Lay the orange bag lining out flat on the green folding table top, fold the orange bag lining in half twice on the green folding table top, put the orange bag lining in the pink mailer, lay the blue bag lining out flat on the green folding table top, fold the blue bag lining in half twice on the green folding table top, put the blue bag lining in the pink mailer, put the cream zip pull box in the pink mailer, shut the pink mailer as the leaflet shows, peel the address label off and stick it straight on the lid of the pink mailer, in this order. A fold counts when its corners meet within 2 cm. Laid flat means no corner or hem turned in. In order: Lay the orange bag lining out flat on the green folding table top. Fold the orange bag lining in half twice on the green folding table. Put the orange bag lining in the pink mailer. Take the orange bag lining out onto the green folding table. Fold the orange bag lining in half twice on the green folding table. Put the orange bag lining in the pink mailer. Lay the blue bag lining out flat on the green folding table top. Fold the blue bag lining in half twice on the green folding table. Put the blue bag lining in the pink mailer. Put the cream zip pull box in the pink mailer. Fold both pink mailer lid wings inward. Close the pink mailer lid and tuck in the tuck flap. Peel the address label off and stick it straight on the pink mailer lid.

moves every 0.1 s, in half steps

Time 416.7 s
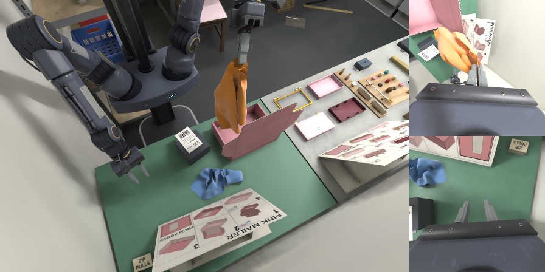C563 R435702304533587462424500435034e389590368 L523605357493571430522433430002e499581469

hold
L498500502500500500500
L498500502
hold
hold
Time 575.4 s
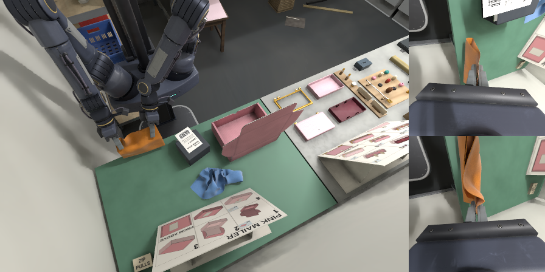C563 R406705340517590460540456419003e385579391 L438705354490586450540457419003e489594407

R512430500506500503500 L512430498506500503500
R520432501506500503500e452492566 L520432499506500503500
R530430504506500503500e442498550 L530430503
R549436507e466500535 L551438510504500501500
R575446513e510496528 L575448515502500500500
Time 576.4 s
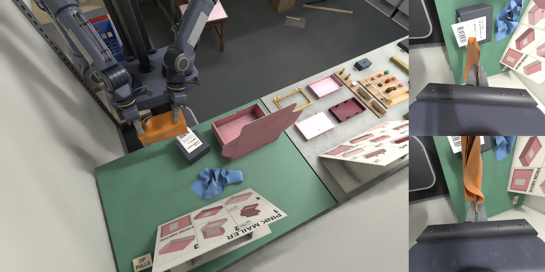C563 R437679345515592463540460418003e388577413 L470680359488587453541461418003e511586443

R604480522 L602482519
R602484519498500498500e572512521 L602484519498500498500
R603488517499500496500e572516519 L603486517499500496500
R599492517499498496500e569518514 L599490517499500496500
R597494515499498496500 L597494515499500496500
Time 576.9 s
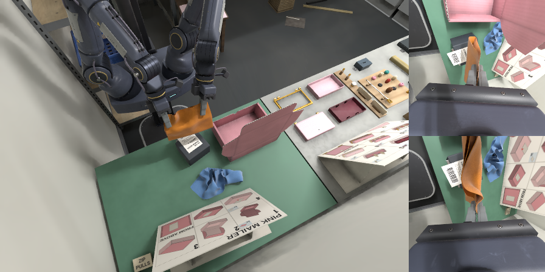C563 R464676350517591462540458419003e407580418 L496676364490587451541459418003e512586459

R593496512499498496500 L593496512499498496500
R593500512499498496500 L591498512e515510519
R594502510499498494500 L594500510501498494500e532520519
R596504510 L596502510e545530521
R596504510499498496500 L596500510499500494500e553536524
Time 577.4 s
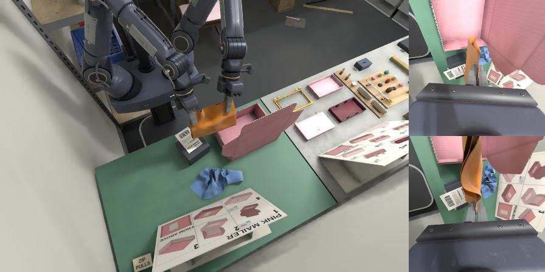C563 R489676353520590461540456419003e423587418 L521676366493587451540457419003e518590464

R595504512499498496500 L594500510499498496500e559544527
R594504510499498494500 L594502510499498496500e559550525
R592508510499498494500 L592506508499498496500e550546518
R584514505 L584512507499498496500
R574522505499498496500 L572520505
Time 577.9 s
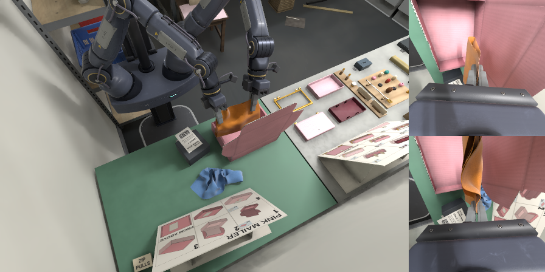C563 R514679355523589461540454420003e439598418 L545678368497586450540455420003e531601470

R562530501 L561530501499500496500
R553536500499500496500 L551538498
R545542497498500498500 L545542497
R541542496 L539542496
R529530496 L526530500
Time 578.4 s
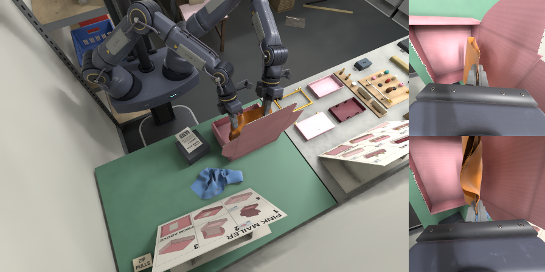C563 R529689355525588460539453421003e450610415 L560688368498586449539454420003e540611468

R510512500498500498500 L510512500
L500498502498498498500
L496496501
L496498501500500500500
hold
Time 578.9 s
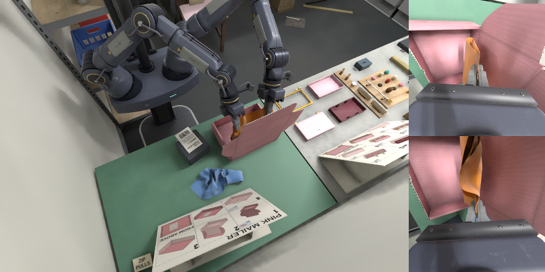C563 R530691354526588459539452421003e451611414 L561689368499586448539453421003e541612468

hold
hold
L496496501
R494496499 L494496499
L494496499
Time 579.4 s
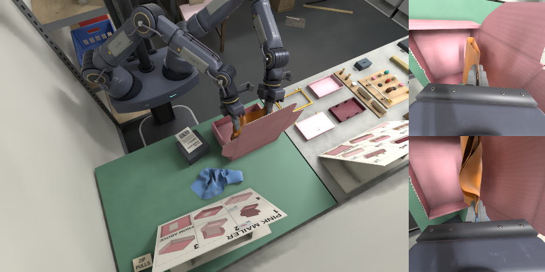C563 R530691354525588459539452421003e451611414 L561689367498586449539453421003e541612468

hold
hold
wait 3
R501514494498500500500 L501512496498500498500
R504530484496500497500 L504526488494500497500
R507540479494500497500 L504536484492500497500
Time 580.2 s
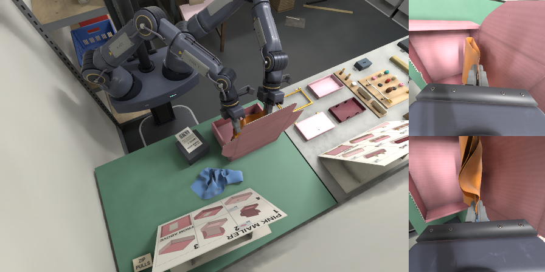C563 R531695352526587458538450422003e452613414 L562693366499585447539451422003e542613467

R507538479492500497500 L504536486494500497500
R507538483492500497500 L502536488494500497500
R506538485494500497500e520532501 L502536488494500497500
R503536490e518530501 L501534492
R501536494498500498500 L498534498
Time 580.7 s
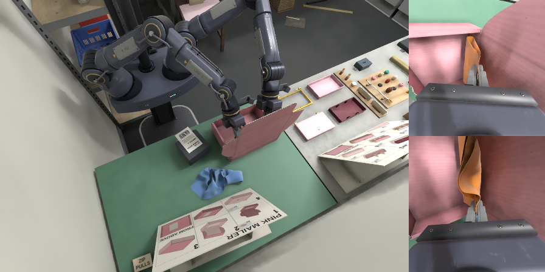C563 R533705348527584454537446424003e457621413 L563703363501582443538447424003e546619465

R498534500 L498532502
R495534503 L495534505
R492534511502498500500 L492532511502500500500
R489534519504500503500 L489532519504500501500
R486530524506500503500 L487530522504500501500
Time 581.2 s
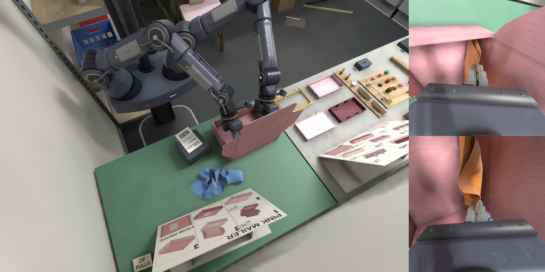C563 R532714350527585455537448423003e459625414 L562712365501583445538448423003e548622463

R486528528506500503500 L484530526506500503500
R484528528506500503500 L483528530506500503500
R483528530506500503500 L483526532506500503500e497496504
R483526530506500503500 L483524532506500503500e497498504
R483522530506500503500 L482520528508500503500
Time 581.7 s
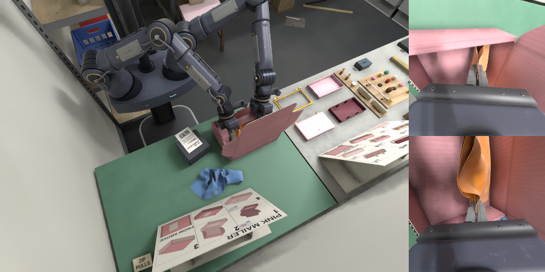C563 R528722358525588459539453421003e459625416 L558719372498586449539453421003e548622464

R484520528506500503500 L484520528
R484518526506500503500 L484518526506500503500
R484518526506500501500 L486518526
R486516524504500501500 L486516524504500503500
R489510517 L489510517
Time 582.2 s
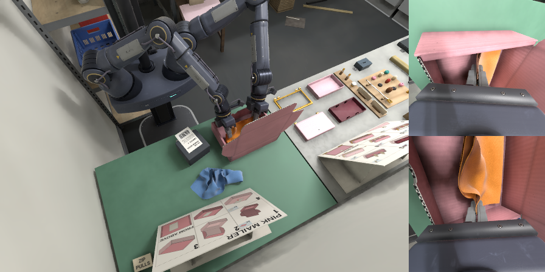C563 R525727364523590463540457419003e459625418 L555724379496588452541457419003e548622466

L495502507502500500500
hold
hold
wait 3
R498498500500500500537 L496498499500500500537
L496496499
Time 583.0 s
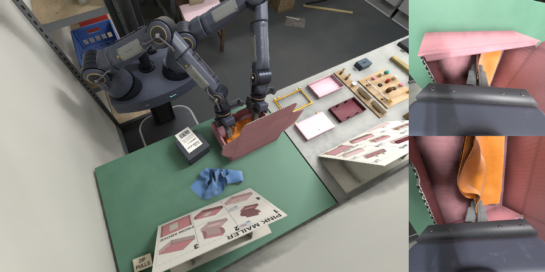C563 R525727364523590463540457419003e459625418 L554724379496588452541458419003e548622466

hold
R498496502 L498496502
hold
hold
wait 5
R498496500 L498496502
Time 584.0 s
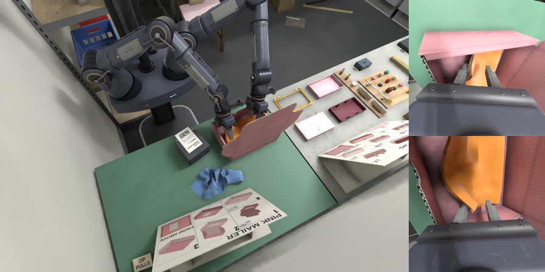C563 R525727364523590463540457419040e459625418 L554724379496588453541458419040e548622466

hold
R498496502 L498496500
R495494503 L496494501
R495482507 L495482505
R492472511 L492472513498500498500
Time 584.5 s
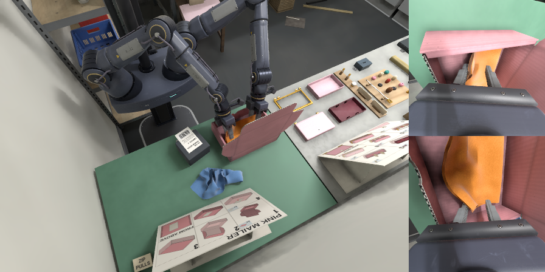C563 R525725365523590463540457419040e458624419 L554723379496588453541458419040e547621467

R490464515498500498500 L492464515
R487462516 L490462515498500500500
R489458519498500500500 L489458517498500500500
R487454520498500500500 L489454521496500497500
R487450522496500499500e479472533 L487450522
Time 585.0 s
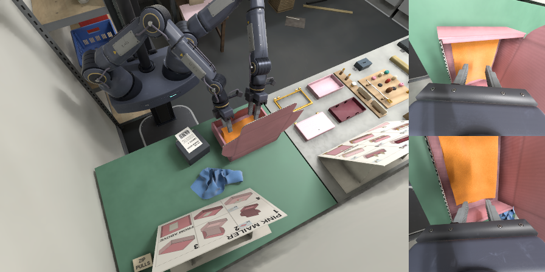C563 R522715369524589462540455420040e453616424 L552713384498587451540456420040e542614474

R485444522e475470535 L486444524
R484434528498500498500 L486434526498500500500
R481428530498500498500 L483428530496502499500
R481426530 L481428530
R484436526498500500500 L482438526498500500500e459480542
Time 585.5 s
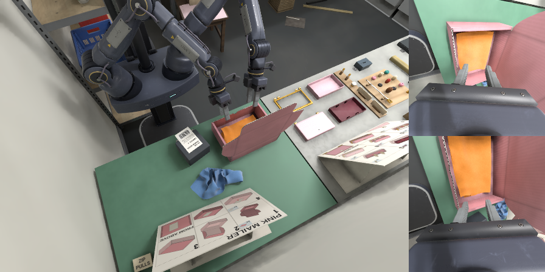C563 R519699376525588460539453421040e445607431 L549696391498586449539453421040e530605485

R490462515 L490462515e478494527
R495488505
hold
hold
hold
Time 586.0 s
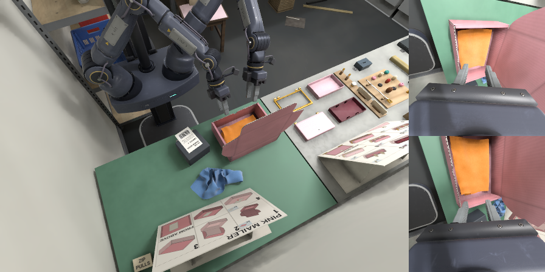C563 R518694378525588460539453421040e442604433 L548692392498586449540453421040e527604488

R492496497500502500460
R478488485505506497500
R462478468509512493500
R443470451516518490500
R434466440518522487500
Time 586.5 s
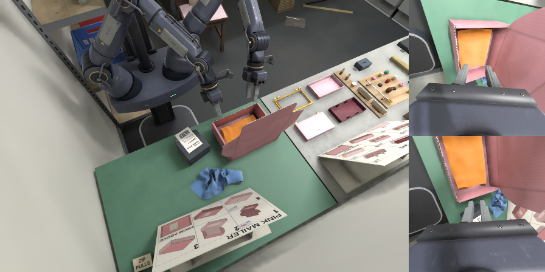C563 R509690370526590464529457414007e437599428 L548692392498586448540453421040e527604488

R432474429520526485500e459456437
R437490422520526487500e470470431
R446512415520526487500e484484419
R457530411520524487500
R468544414518522489500
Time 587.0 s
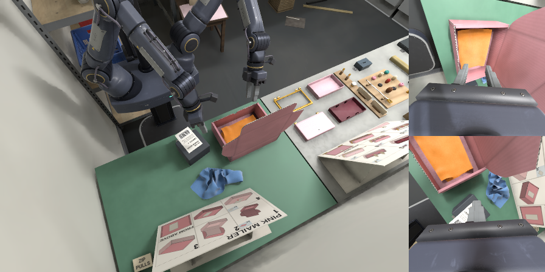C563 R496692348530592474503472404000e430591408 L548692392498586448540453421040e528604488

R475552413518522489500
R478556416516520488500
R478556416516520488500
R477558414516520488500
R479556414516520488500
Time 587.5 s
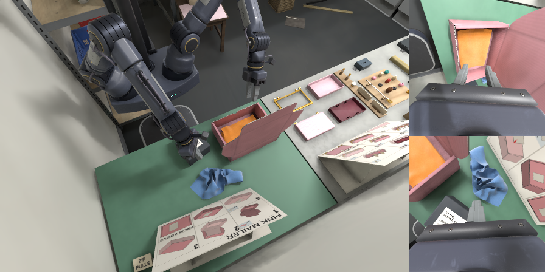C563 R491707326535592482483487402000e431599381 L548692392498586449540453421040e527604488

R478556416516520488500
R478554418516520490500
R481546426514516490500e492554430
R485538441511514492500e492548446
R489522466e495530467
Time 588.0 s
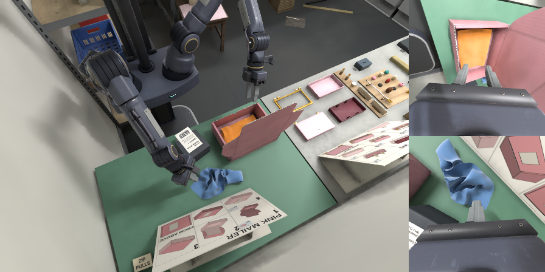C563 R487719307540591488468501405000e428612361 L548692392498586449540453421040e527604488

R496506489e498510488
Re500502498
hold
hold
R506516501
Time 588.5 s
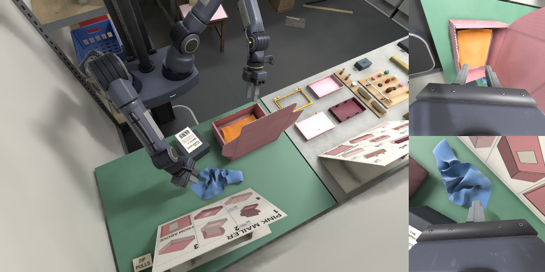C563 R487719306540591488468501405000e427614360 L548692392498586449540453421040e527604488

R516534500
R522544501
R522540499500502498500
R514534502
R508528501
